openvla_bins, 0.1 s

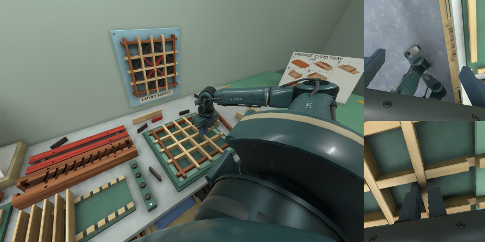R 102 65 662, 0 79 62, 83 -34 44, 11. L -463 398 53, 0 79 62, -11 -61 78, 110. Base. Head -50 38. Camera 493, 0 -79 -61

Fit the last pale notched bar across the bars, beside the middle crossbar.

128 128 128 128 128 128 56 128 128 128 128 128 128 255 128 128 128 128 128
